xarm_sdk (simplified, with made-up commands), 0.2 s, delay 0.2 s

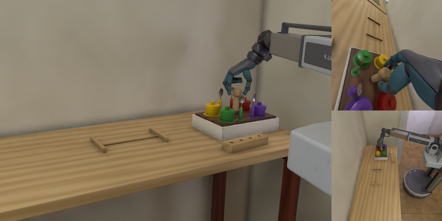R 769 -13 156, 2 -1 -100, 36 93 0, 45, tips 15 17 122, 24 78 123, 6 77 123, -9 32 78, -19 32 70. Base. Camera -520 707 464, 92 -30 -26, -31 -95 2
arm.set_servo_cartesian([769.2, -13.4, 155.9, -179.8, 1.0, 159.1])
arm.set_gripper_position(414)
arm.move_thumb(14.6, 17.1, 121.7)
arm.move_index(24.0, 77.7, 123.3)
arm.move_middle(6.2, 77.2, 122.9)
arm.move_ring(-8.9, 31.5, 78.2)
arm.move_little(-18.5, 32.1, 70.4)
base.move(0.0, 0.0, 0.0)

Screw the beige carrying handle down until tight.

arm.set_servo_cartesian([770.0, -14.2, 156.5, -179.7, 0.4, 202.4])
arm.set_gripper_position(417)
arm.move_thumb(14.6, 17.2, 121.7)
arm.move_middle(6.2, 77.1, 122.9)
arm.move_ring(-9.2, 31.7, 77.8)
arm.move_little(-18.4, 32.2, 70.9)
base.move(0.1, -0.1, 0.0)
